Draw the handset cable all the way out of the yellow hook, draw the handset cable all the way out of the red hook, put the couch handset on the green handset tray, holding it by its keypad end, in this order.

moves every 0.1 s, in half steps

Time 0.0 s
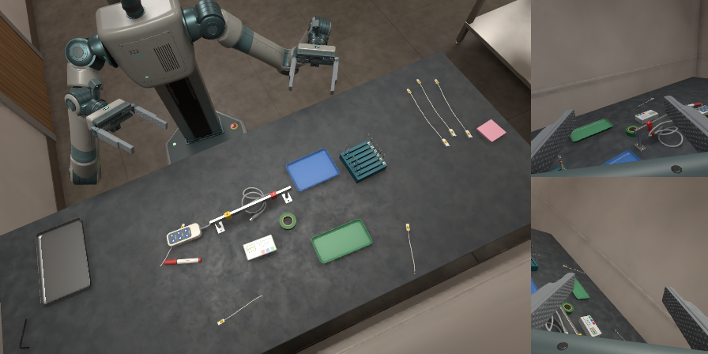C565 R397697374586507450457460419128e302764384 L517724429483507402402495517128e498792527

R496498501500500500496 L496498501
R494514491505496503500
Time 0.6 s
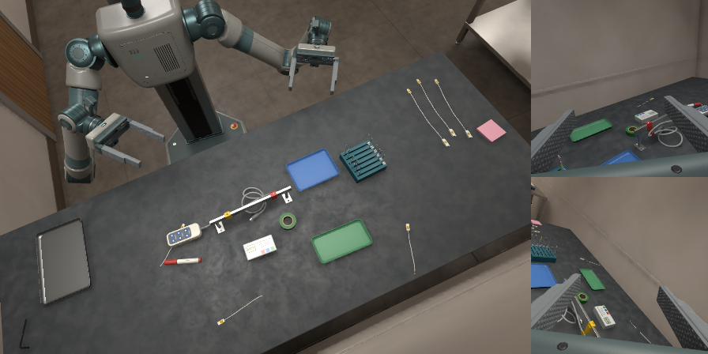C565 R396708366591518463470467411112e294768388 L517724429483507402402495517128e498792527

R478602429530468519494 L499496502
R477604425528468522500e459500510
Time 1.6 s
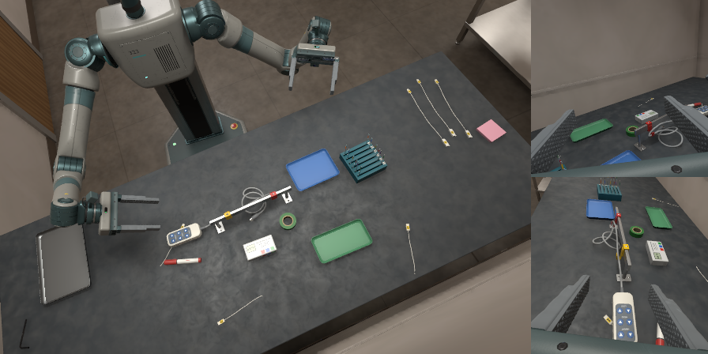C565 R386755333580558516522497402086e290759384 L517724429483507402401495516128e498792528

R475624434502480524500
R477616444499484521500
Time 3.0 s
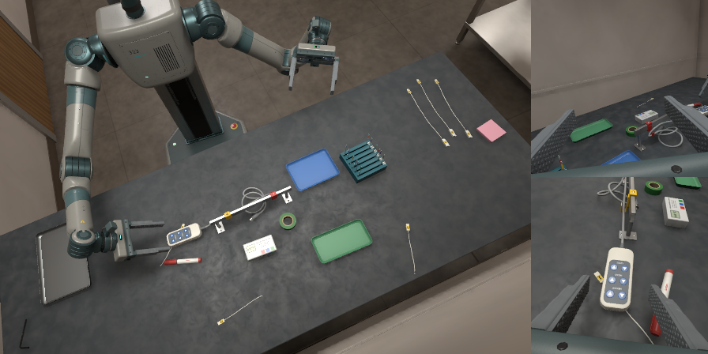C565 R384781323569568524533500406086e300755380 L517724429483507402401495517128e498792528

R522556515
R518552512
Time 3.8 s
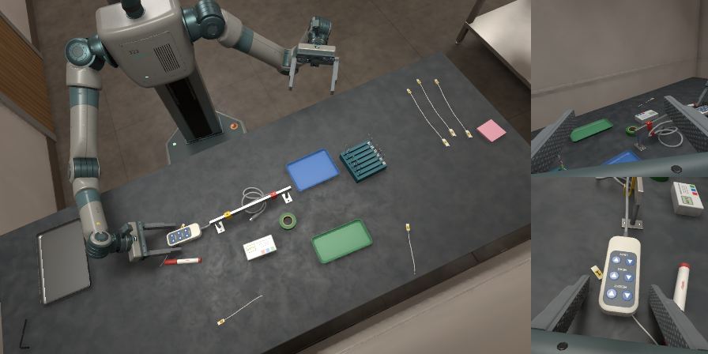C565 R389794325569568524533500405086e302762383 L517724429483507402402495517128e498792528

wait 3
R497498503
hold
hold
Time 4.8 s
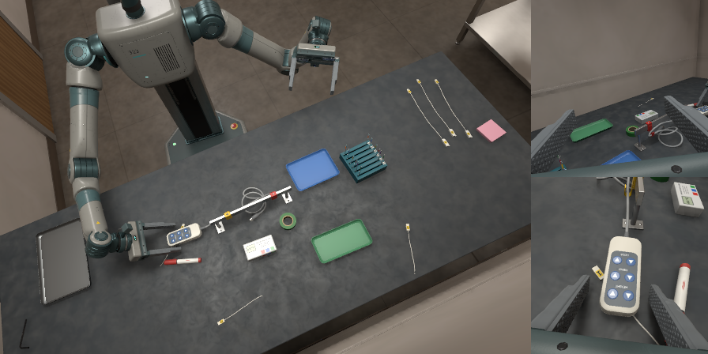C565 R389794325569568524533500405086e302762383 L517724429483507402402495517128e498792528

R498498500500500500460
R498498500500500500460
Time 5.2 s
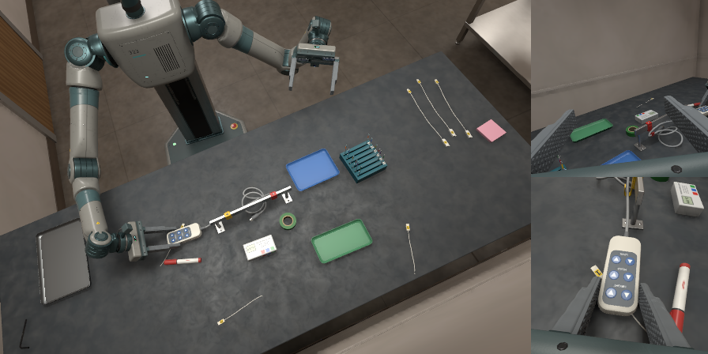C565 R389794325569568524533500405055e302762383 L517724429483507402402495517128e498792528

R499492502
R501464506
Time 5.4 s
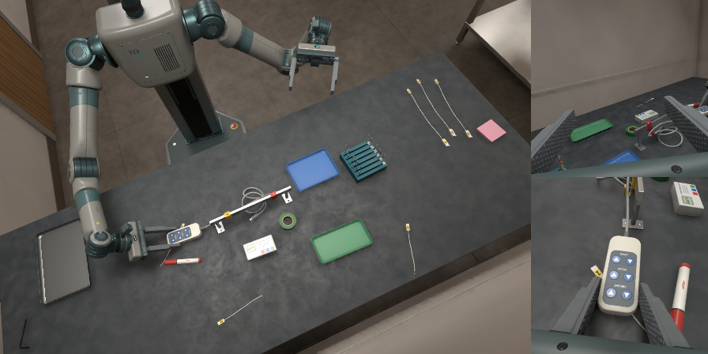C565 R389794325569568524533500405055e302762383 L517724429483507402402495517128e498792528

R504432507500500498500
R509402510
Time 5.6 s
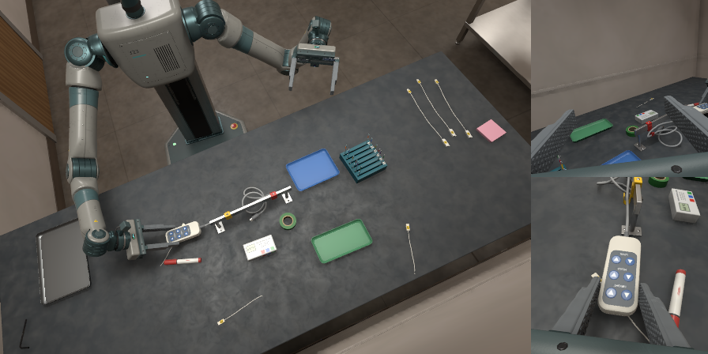C565 R389788326569568524532500405055e302761383 L517724429483507402402495517128e498792528

R511388512501500496500
R517380516e513462480
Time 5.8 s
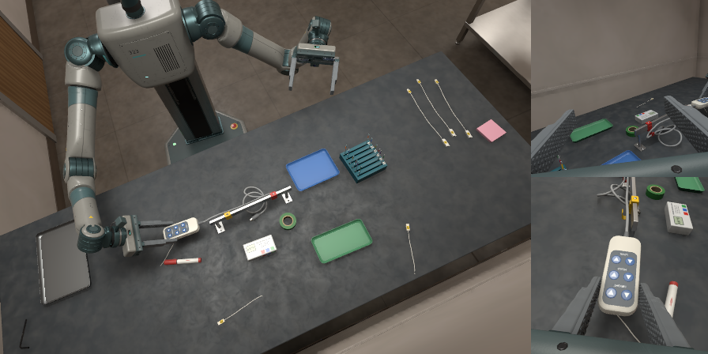C565 R390779327570568524532500405055e301758381 L517724429483507402402495517128e498792528

R521378519503500495500
R530376527
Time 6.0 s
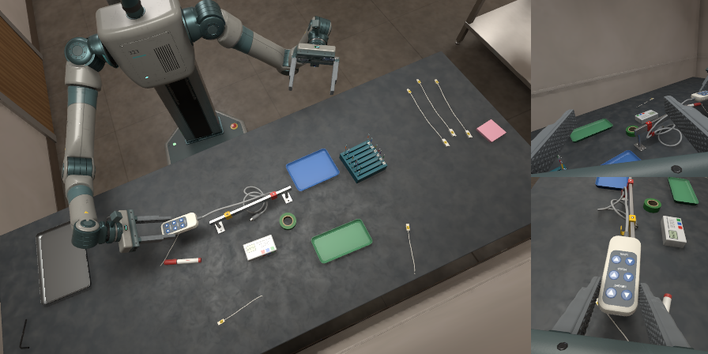C565 R392769328570567524532500405055e302755380 L517724429483507402402495517128e498792528

R537376532501498496500
R545376540501498496500
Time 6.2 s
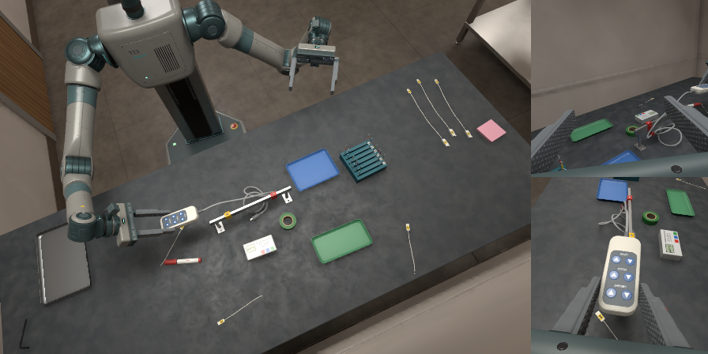C565 R395761330570567524532500405055e304751378 L517724429483507402402495517128e498792528

R550376543
R553376546503500495500
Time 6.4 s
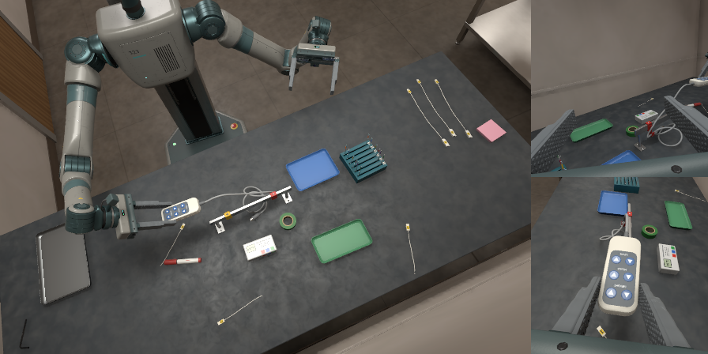C565 R400748334571566525533500406055e306747376 L517724429483507402401495517128e498792528

R551376545e544450487
R545374540501500496500
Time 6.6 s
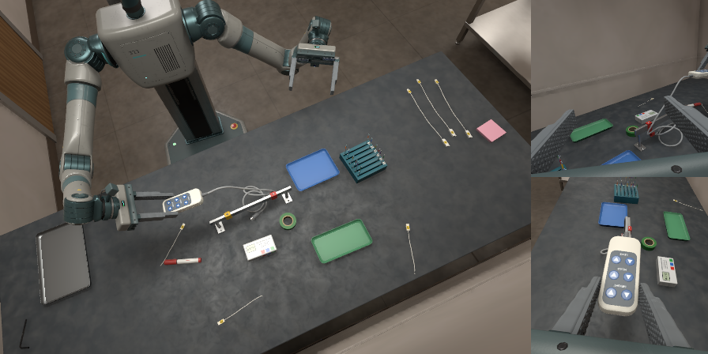C565 R404740337571565525533500405055e309742375 L517724429483507402401495517128e498792528

R538372536
R532372529501500496500
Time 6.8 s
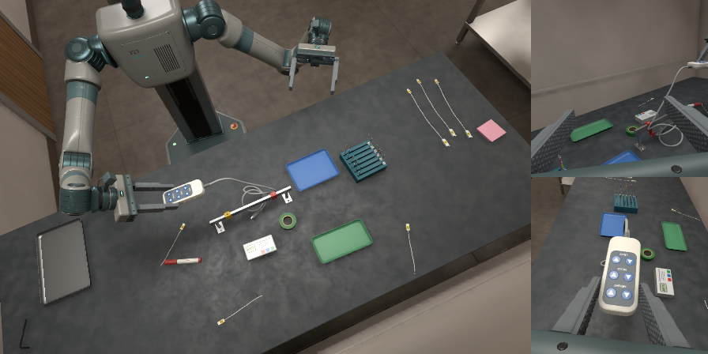C565 R408730340572565525533500405055e313737374 L517724429483507402401495517128e498792528

R525372527
R520374522
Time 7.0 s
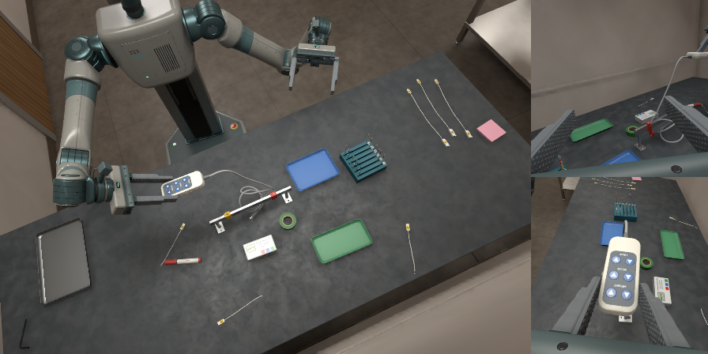C565 R411717343572564525533500406055e316730373 L517724429483507402401495517128e498792528

R515374519501500496500
R512376514e521402495
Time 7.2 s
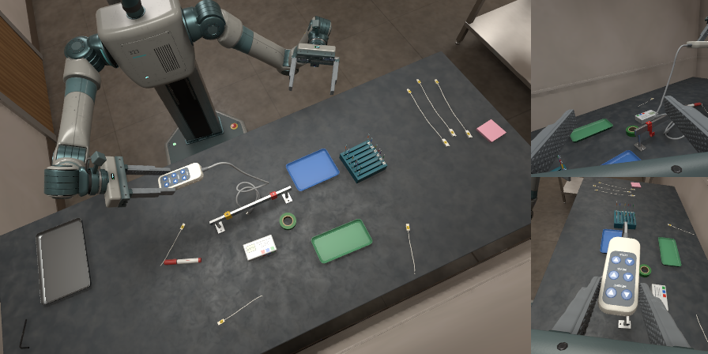C565 R412706344572564525533500406055e319722372 L517724429483507402401495516128e498792528

R509378512e520396499
R507378511
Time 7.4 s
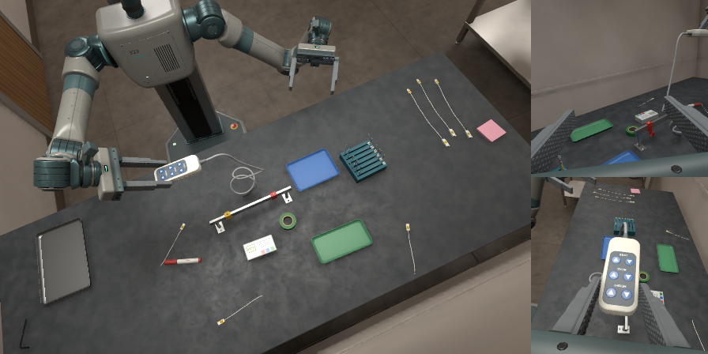C565 R413696345573564526533501406055e320713372 L517724429483507402401495516128e498792528

R504380509499500496500
R504380509
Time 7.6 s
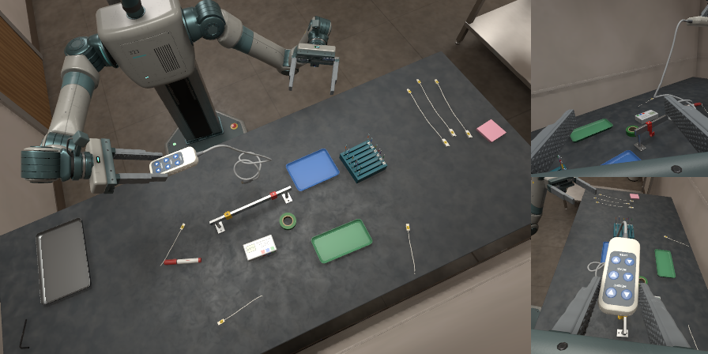C565 R414686345573563526533500406055e322705372 L517724429483507402401495516128e498792528

R504384509
R502394510
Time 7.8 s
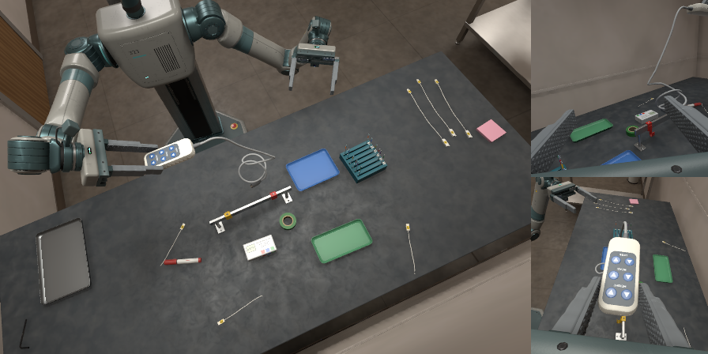C565 R415677346573563526533500406055e325696374 L517724429483507402401495516128e498792528

R502410508
R500442506
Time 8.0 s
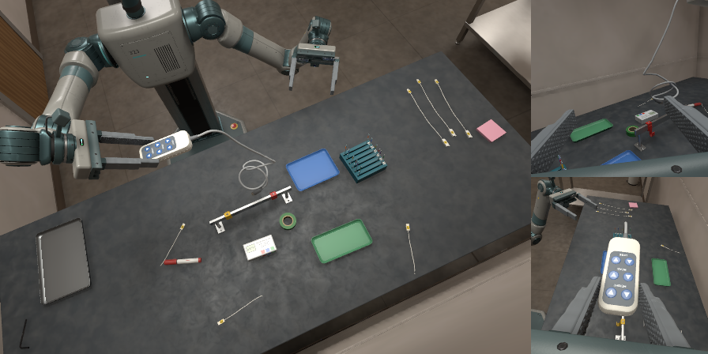C565 R415669347573563526533500406055e327688376 L517724429483507402401495516128e498792528

R499470504
R497490503501502498500
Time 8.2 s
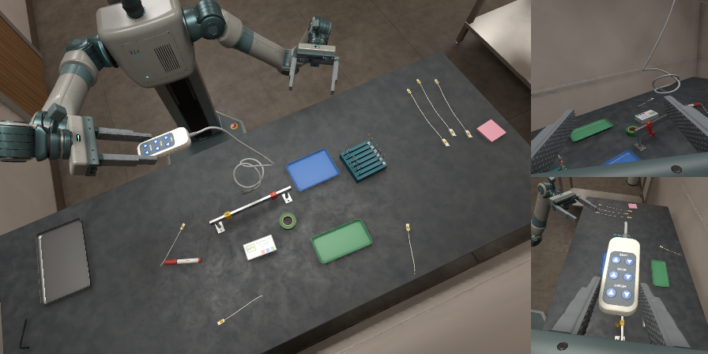C565 R415668347573563525533500406055e328685377 L517724429483507402402495517128e498792528

hold
hold
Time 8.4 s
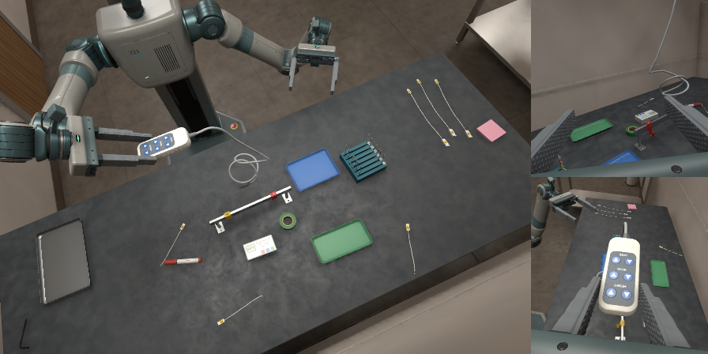C565 R415668347573563525532500405055e328685377 L517724429483507402402495517128e498792527

hold
hold
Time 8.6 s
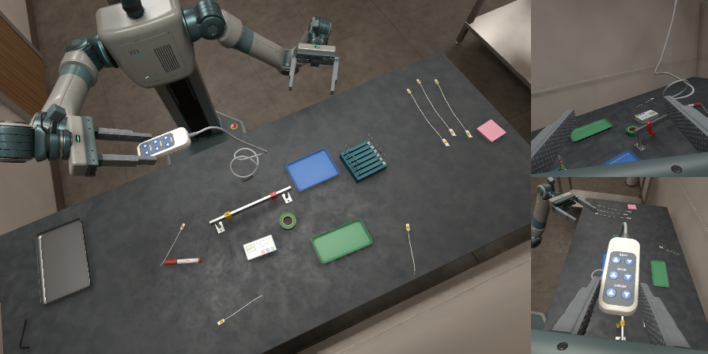C565 R415668347573563525532500405055e328685377 L517724429483507402402495517128e498792528

hold
hold
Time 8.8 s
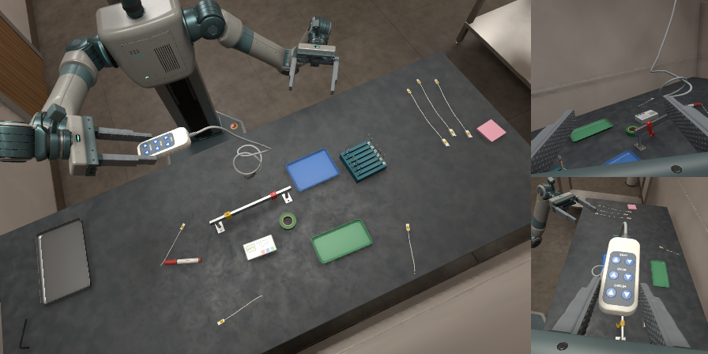C565 R415668347573563525532500405055e328685377 L517724429483507402402495517128e498792528

hold
hold
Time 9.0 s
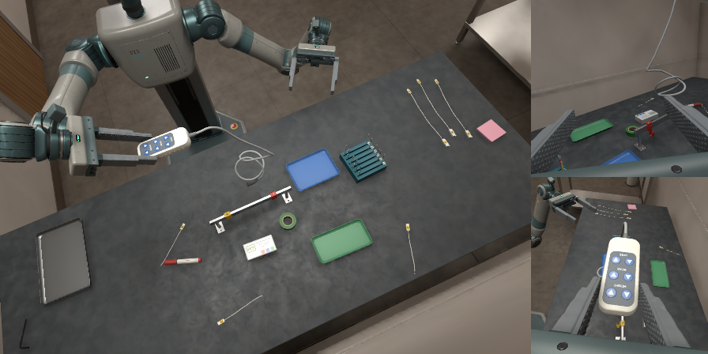C565 R415668347573563525532500405055e328685377 L517724429483507402402495517128e498792528

hold
hold
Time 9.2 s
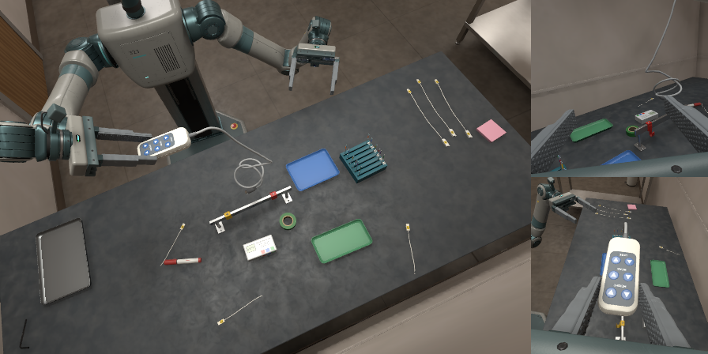C565 R415668347573563525532500405055e328685377 L517724429483507402402495517128e498792528

hold
hold
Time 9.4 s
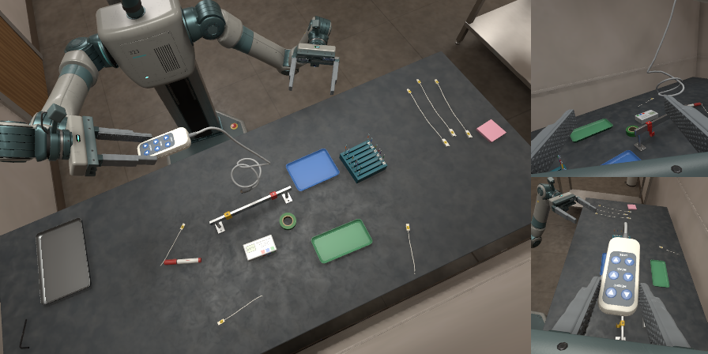C565 R415668347573563525532500405055e328685377 L517724429483507402402495517128e498792528

hold
hold
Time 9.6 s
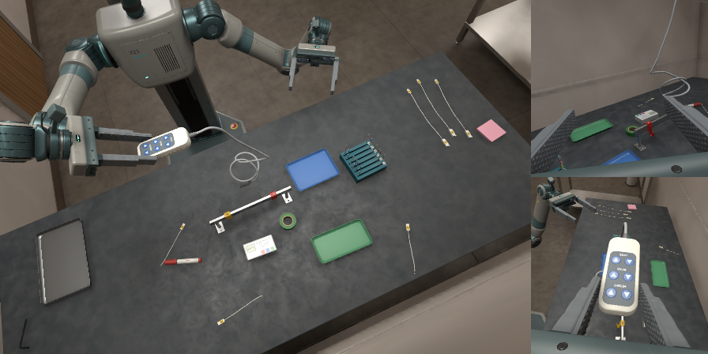C565 R415668347573563525532500405055e328685377 L517724429483507402402495517128e498792528

hold
hold
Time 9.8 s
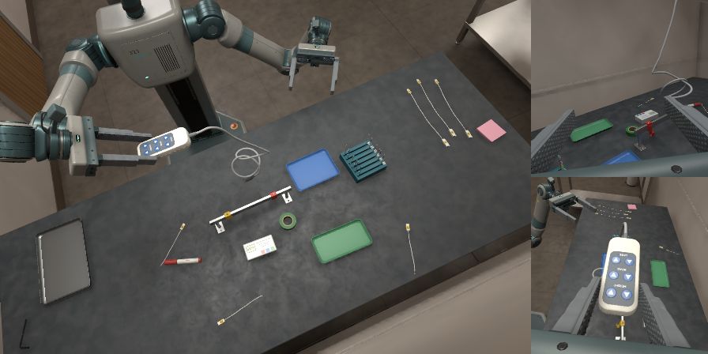C565 R415668347573563525532500405055e328685377 L517724429483507402402495517128e498792528

hold
hold
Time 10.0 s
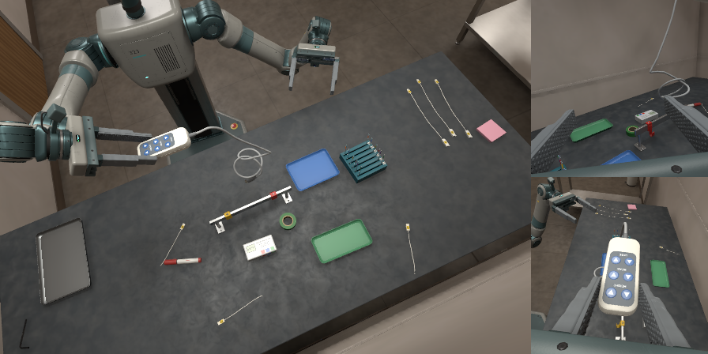C565 R415668347573563525532500405055e328685377 L517724429483507402402495517128e498792528

hold
hold
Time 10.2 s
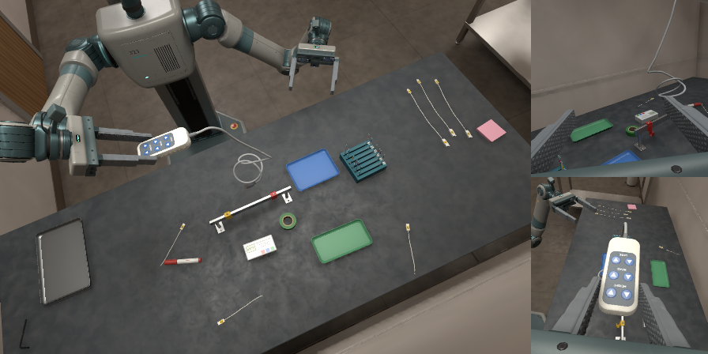C565 R415668347573563525532500405055e328685377 L517724429483507402402495517128e498792528

hold
hold
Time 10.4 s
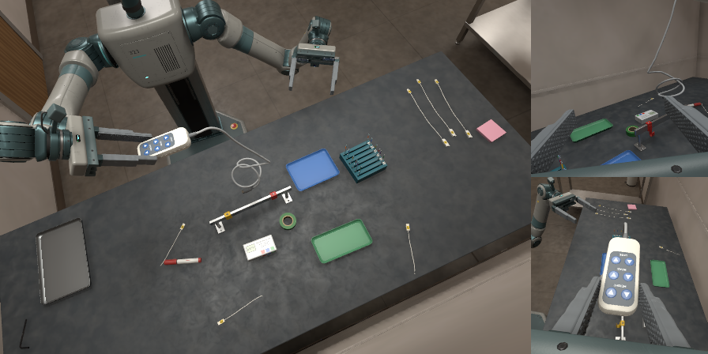C565 R415668347573563525532500405055e328685377 L517724429483507402402495517128e498792528

hold
hold
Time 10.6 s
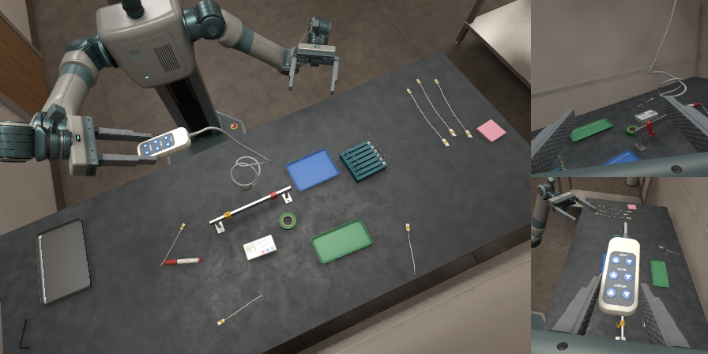C565 R415668347573563525532500405055e328685377 L517724429483507402402495517128e498792528

hold
hold
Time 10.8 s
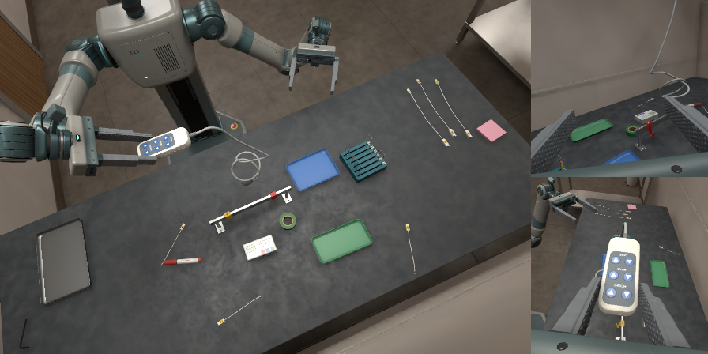C565 R415668347573563525532500405055e328685377 L517724429483507402402495517128e498792528

hold
hold
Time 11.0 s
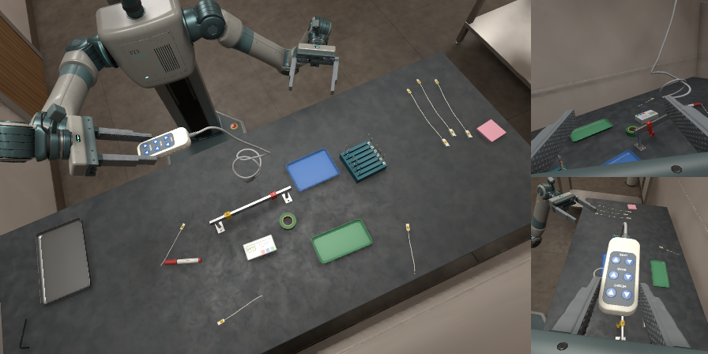C565 R415668347573563525532500405055e328685377 L517724429483507402402495517128e498792528

hold
hold
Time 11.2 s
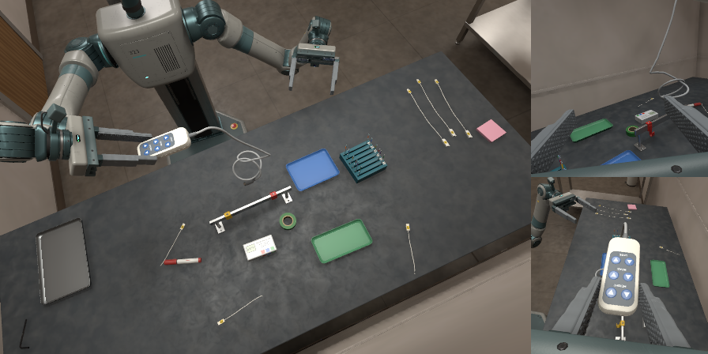C565 R415668347573563525532500405055e328685377 L517724429483507402402495517128e498792528

hold
hold
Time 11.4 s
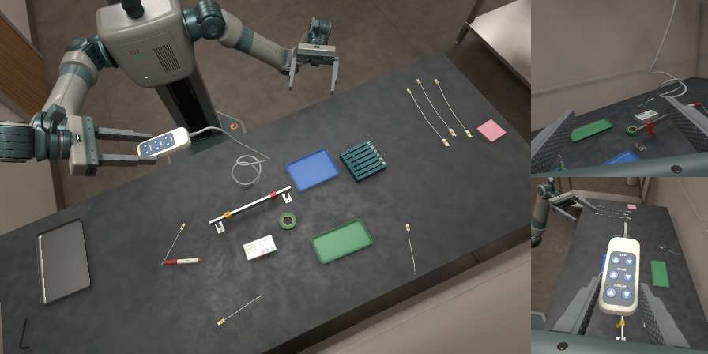C565 R415668347573563525532500405055e328685377 L517724429483507402402495517128e498792528

hold
hold
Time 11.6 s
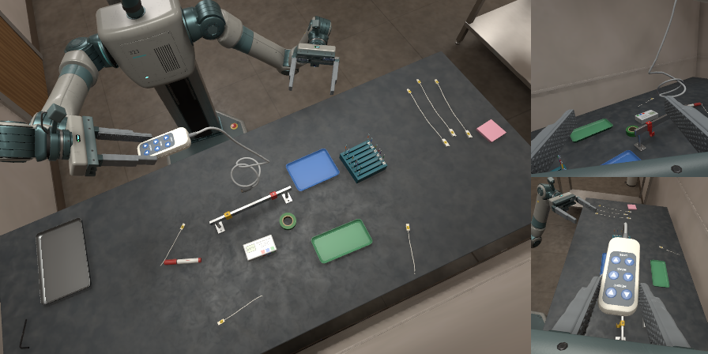C565 R415668347573563525532500405055e328685377 L517724429483507402402495517128e498792528

hold
hold
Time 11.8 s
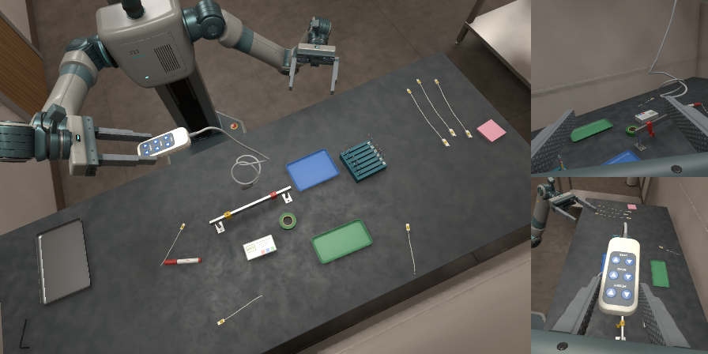C565 R415668347573563525532500405055e328685377 L517724429483507402402495517128e498792528

hold
hold
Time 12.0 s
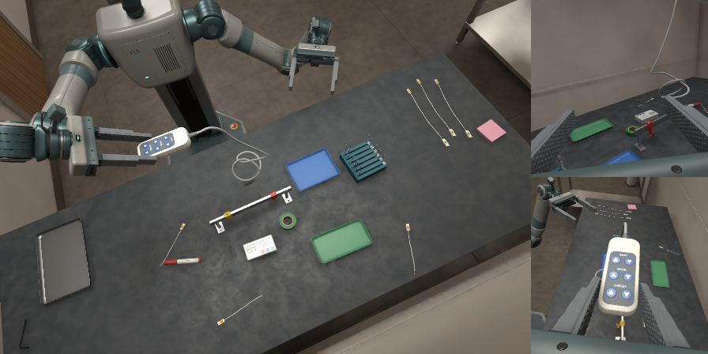C565 R415668347573563525532500405055e328685377 L517724429483507402402495517128e498792528

hold
hold
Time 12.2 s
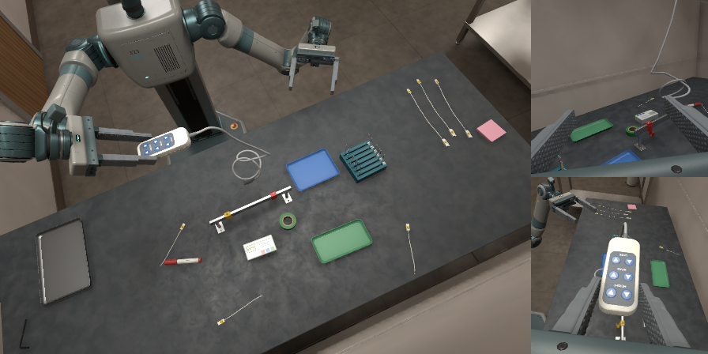C565 R415668347573563525532500405055e328685377 L517724429483507402402495517128e498792528

hold
hold
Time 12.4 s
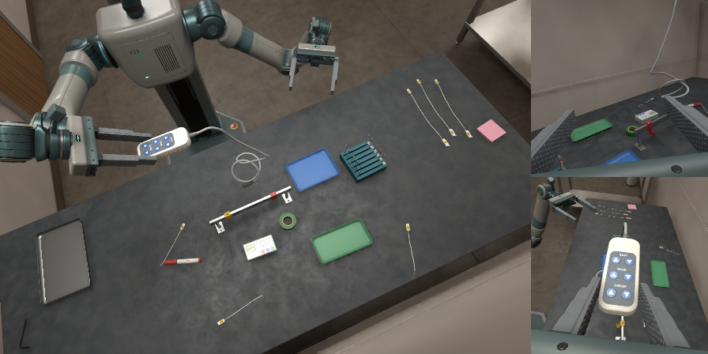C565 R415668347573563525532500405055e328685377 L517724429483507402402495517128e498792528

hold
hold
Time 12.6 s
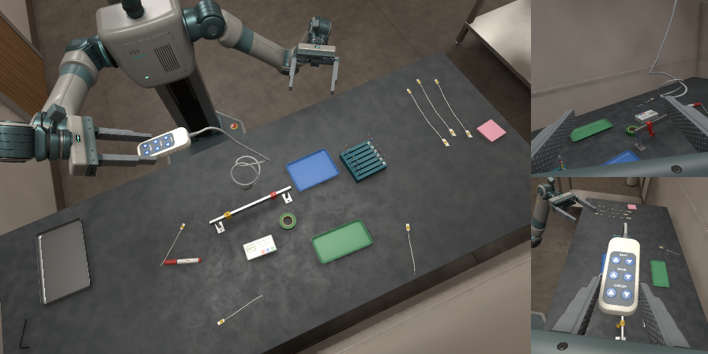C565 R415668347573563525532500405055e328685377 L517724429483507402402495517128e498792528

B503504502
B508512505
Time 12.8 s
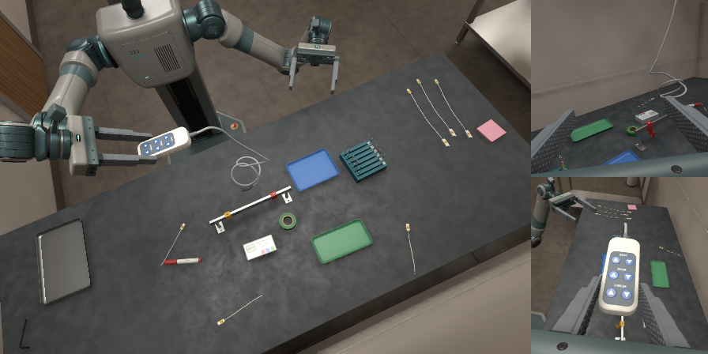C565 R416667347574563525533500405055e329685377 L517724429483507402401495516128e499792528

B514521510
B519530514
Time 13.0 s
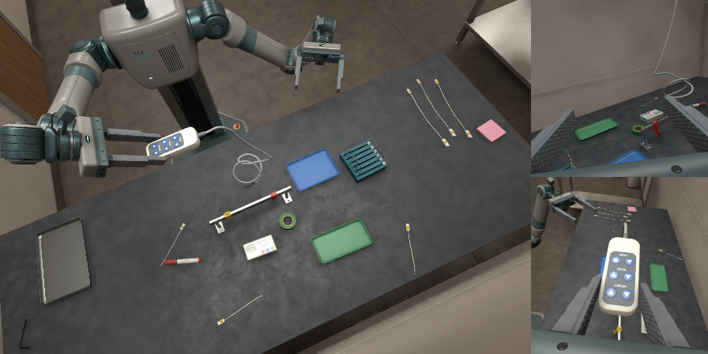C565 R424667346573562527534500406055e335685375 L524724430485507401401495514128e503792528

B524538518
B529546521
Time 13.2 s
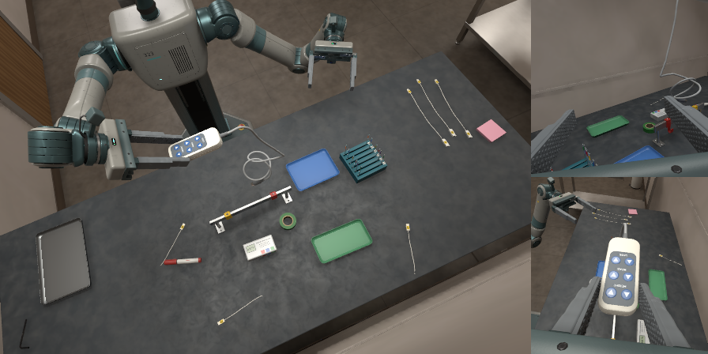C565 R439668344572563529537500407055e347685372 L537724432488507401401495512128e511792529

B532551524
B535555526
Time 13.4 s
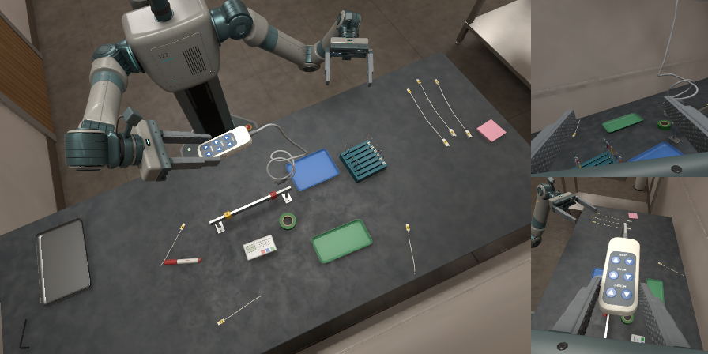C565 R453668344571563531539500408055e364685368 L548724434491507401401495509128e523792530

B536558527
B537559527
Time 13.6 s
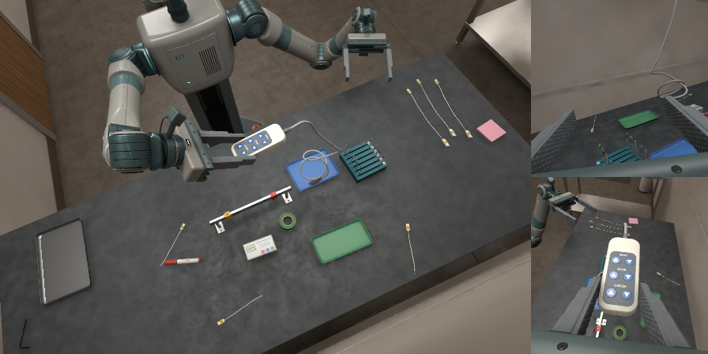C565 R479668344570563534544500410055e383685364 L569724438495507400400495504128e536792533

B537559527
B536557527
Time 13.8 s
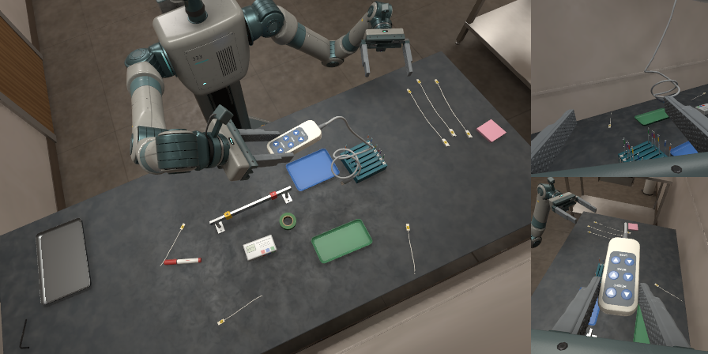C565 R500668344568563537547500412055e403685361 L586724442499507400400495500128e549792536

R494496501 B533553525
B530548523
